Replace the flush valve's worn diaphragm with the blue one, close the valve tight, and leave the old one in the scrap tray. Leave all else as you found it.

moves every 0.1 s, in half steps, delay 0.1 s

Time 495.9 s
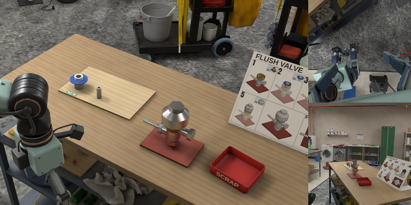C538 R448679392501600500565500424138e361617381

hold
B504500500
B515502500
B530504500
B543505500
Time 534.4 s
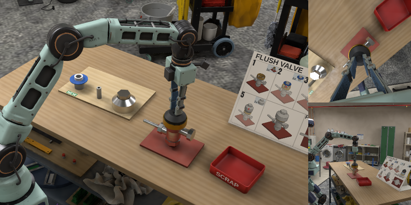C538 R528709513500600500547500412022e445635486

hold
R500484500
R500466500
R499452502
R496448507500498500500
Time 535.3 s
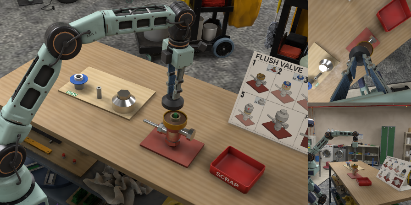C538 R522695521500600500552500415022e442633486

R444506581500484500500
R442512585500482500500e472506533
R442516585500484500500
R442520585500484500500
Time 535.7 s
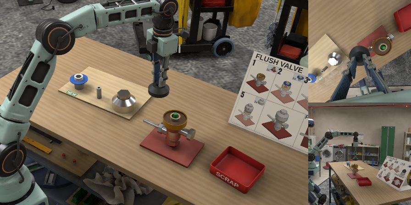C538 R508697542501600500563499423022e436634493

R445520584502484501500
R445518584502484501500
R443518583502484501500
R442520585500484500500
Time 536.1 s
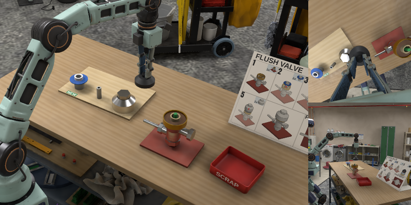C538 R496702561500600500572500431022e432638500

R442520585500482500500
R444524586502482501500
R444532581502484501500
R449544575500484500500
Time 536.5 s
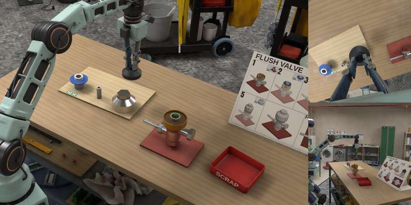C538 R485707577500600500580500440022e430646509

R453558568502484501500
R461572556502484501500
R471580541502484501500
R482582529501486498500e483524523
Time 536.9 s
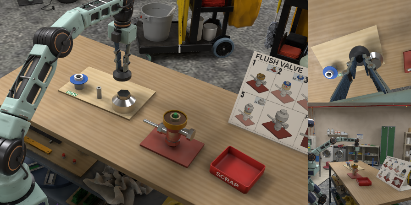C538 R475724590500600500587500451022e429654516

R490570515503490499500
R495560506502494501500
R499544502
R500534500
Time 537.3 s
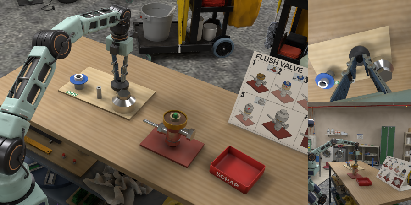C538 R474737592499600500589501455022e427657519

R498524499
R500516500
hold
hold
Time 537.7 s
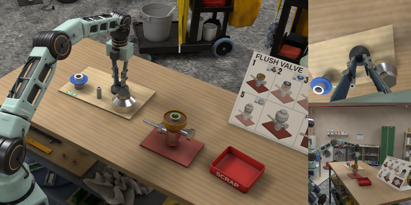C538 R474740592500600500589501455022e427658519

hold
R500500500498500499514
hold
hold
hold
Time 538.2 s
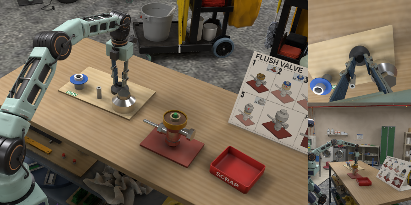C538 R474740592500600500589500455036e427658519

R501488498
R501466498
R507446490
R517438475500506500500
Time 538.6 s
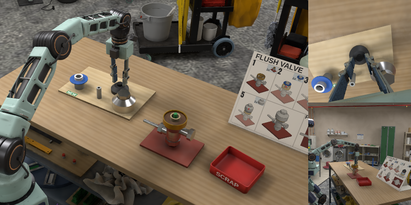C538 R475735592500600500589500455036e427656518

R530438455500512500492
R542446436500516500500
R553454424500518500500
R556464419500518500500
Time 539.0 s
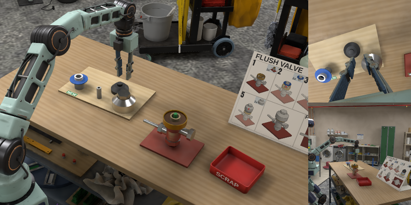C538 R482722580500600500585500447028e429646510

R558470415499518502500
R558474415499520502500e509472466
R559476414498520499500
R556476414498518499500
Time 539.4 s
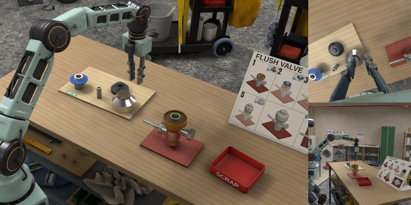C538 R495715562500600501576501435028e431638501

R558476415498518499500
R559476414500520500500
R559476414500520500500
R559476414500518500500
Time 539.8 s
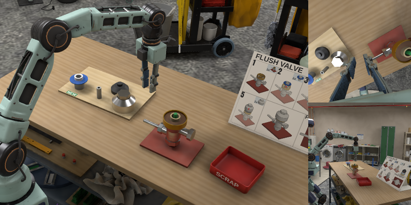C538 R508710543500600501565500424028e435634494

R557478417497518501500
R556480419497518501500
R553486421498518499500
R546494429500516500500
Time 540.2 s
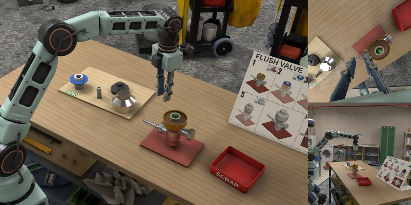C538 R522705522500600500553500415028e441634488

R538502445500512500500
R527514462498508499500
R514524478e504506505
R506532492
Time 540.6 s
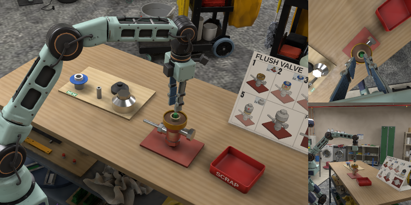C538 R528707513500600500547500412028e445635486

R502530501
R500522500
R498514499
hold
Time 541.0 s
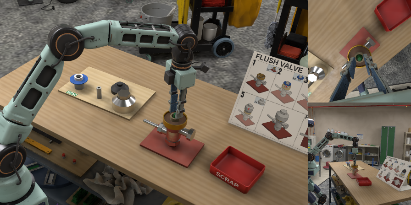C538 R528713513500600500547500412028e445636487

hold
hold
R500500500500502500479
hold
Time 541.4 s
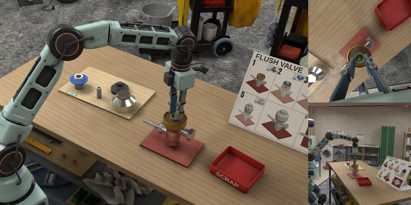C538 R528713513500600500547500411021e445636487

hold
hold
hold
hold
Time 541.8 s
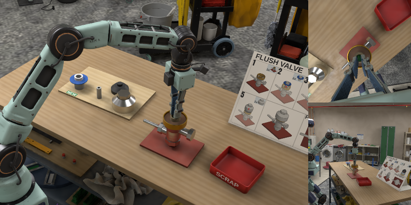C538 R528713513500600500546500411012e445636487

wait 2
R500482500
R500460500
R500442500500496500500
R502432501500494500500
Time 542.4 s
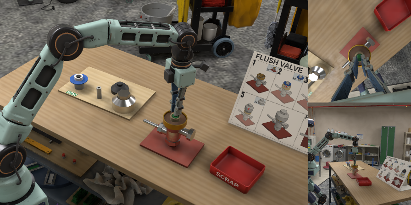C538 R528707513500600500547500412012e445635486

R499436502502492501500
R495446504502492501500
R483462516500490500500
R465476532500488500500
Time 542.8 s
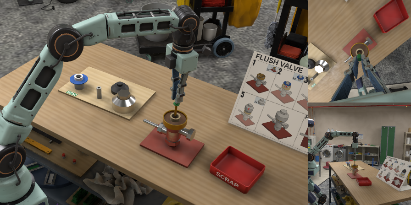C538 R527694513500600500552500415012e445634484

R448492547500486500500
R434504560500484500500
R423512568499482502500
R418516570499480502500e449484516
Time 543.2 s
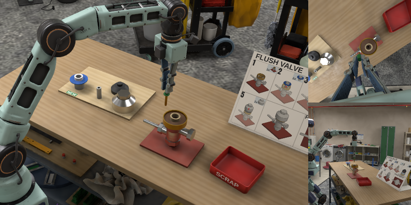C538 R513694526500600500563500422012e435630486

R420520571500478500500e451488515
R420522571500478500500
R419522573500480500500
R420522571502480501500
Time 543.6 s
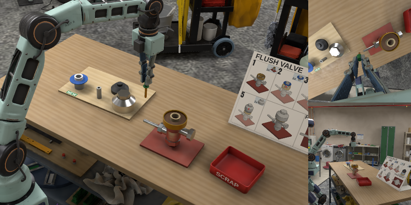C538 R497698540500600500574499432012e425627489

R421520569502480501500
R421520569499480502500
R422522572499480502500
R422524572502480501500
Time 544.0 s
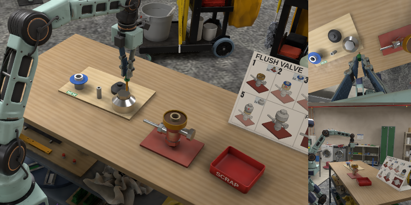C538 R479703556500600499583500445012e420628493

R421524569502480501500
R422526567500480500500
R432528561500482500500e475516530
R444530550502484501500e479516527
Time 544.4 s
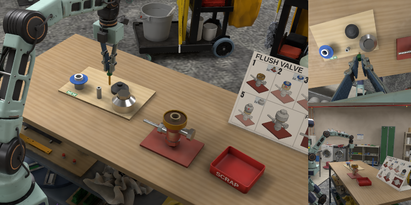C538 R462708571500600499591500458012e414631499

R461528536
R474528525
R485524512
R494522503
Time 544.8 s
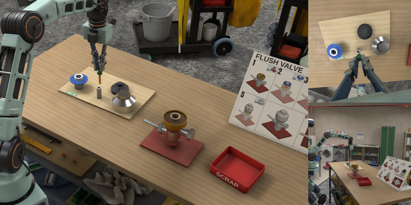C538 R454715579500600500593500463012e412634503

R500512500
hold
hold
hold
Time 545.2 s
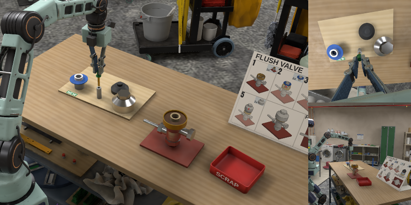C538 R454717579500600500593500463012e412634503

R498502499
R499506497
R499508497
R499510497
R500510500
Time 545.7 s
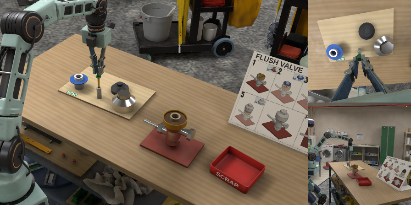C538 R453719578500600500593500463012e412634503

R500510500
R500512500
R500512500
R500510500
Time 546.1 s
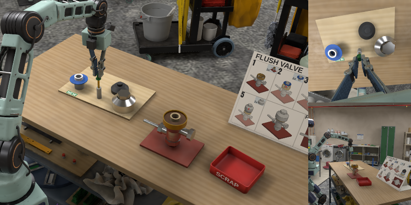C538 R453721578500600500593500463012e412634503

R500510500
R500510500
R500510500
R501510498
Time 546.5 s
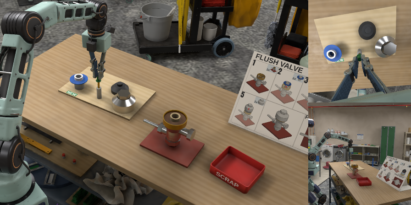C538 R453723578500600500593500463012e412635504

R500510500
R500510500
R500512500
R500512500
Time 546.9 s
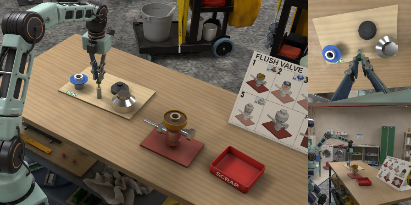C538 R453725578500600500593500463012e412635504

R500512500
R500510500
R500510500
R500510500
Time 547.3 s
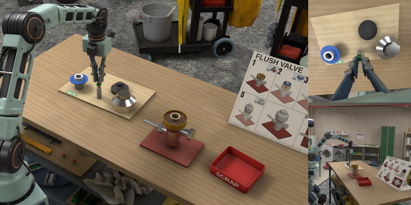C538 R454728578500600500593500463012e413636505

R500512500
R500510500
R500510500
R500508500
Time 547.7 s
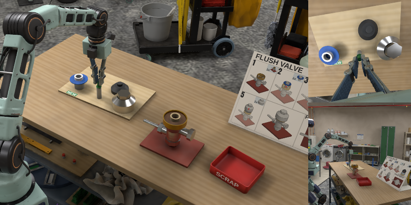C538 R454730578500600500593500463012e413636505

hold
hold
R500500500500498500514
hold
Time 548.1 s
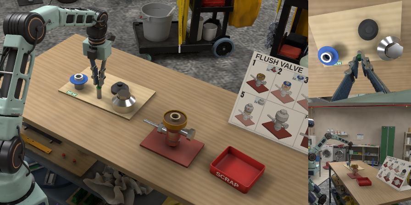C538 R454731578500600500593500463014e413636505

hold
hold
R500496500
R501480498
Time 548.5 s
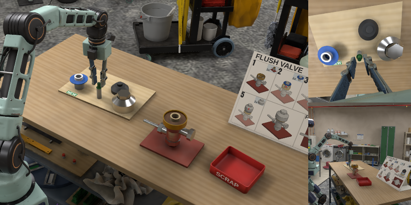C538 R454731578500600500593500464026e413636505

R505464496500502500500
R518458482500504500500
R535462468500506500520
R555464452500512500500
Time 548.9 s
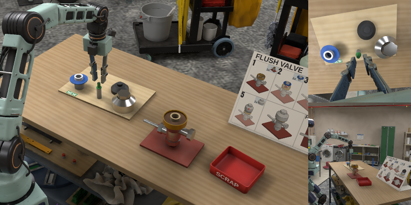C538 R456724576500600500592500462026e414633501

R569470441500518500500
R575476435500522500500
R577480432498522499500
R579480431498522499500e518492482
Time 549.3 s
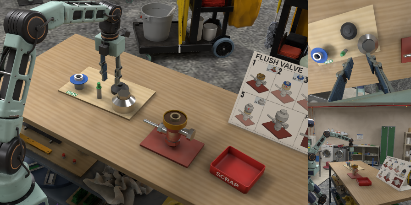C538 R472717563500600501586500449046e419629495

R579482431500522500500
R579484431500522500500
R579484431500522500500
R579482431498522499500
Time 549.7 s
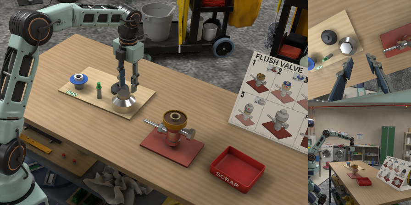C538 R489713547500600501576500435046e424628491

R579482431498522499500
R577484430500522500500
R579484431500522500500
R580486429498522499500
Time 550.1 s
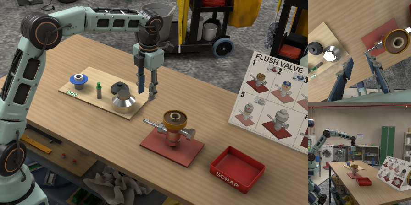C538 R507710531500600500564500423046e433629488

R575490435498520499500e541518499
R566496442500518500500e538520500
R558502449500516500500
R546510461499512497500
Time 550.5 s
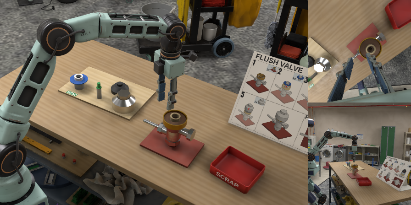C538 R523708518499600500552500414046e442634487

R529518475499508497500
R514528487
R505534496500502500500
R500528500
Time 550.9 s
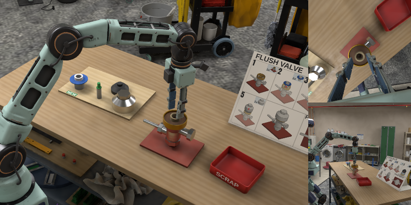C538 R528713513500600500547500412046e445636487

R500518500
R500508500
hold
R500500500
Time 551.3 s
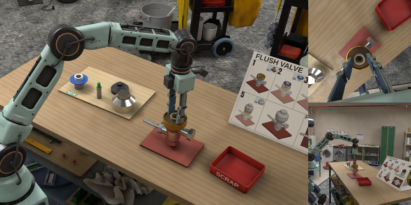C538 R528716513500600500547500412046e445636488

R500500500500500500480
hold
hold
hold
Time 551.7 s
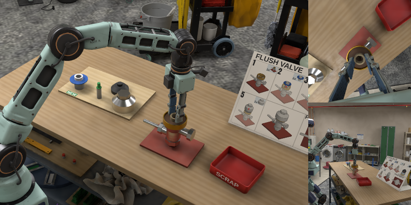C538 R528716513500600500547500412035e445636488

hold
hold
hold
hold
R500484500
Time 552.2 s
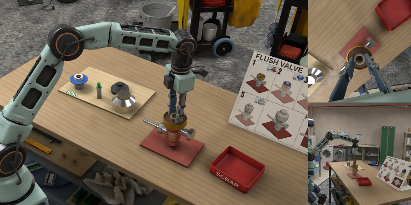C538 R528716513500600500547500412035e445636488

R500464500
R500444500501502498500
R501436498501504498500
R505440496501506498500
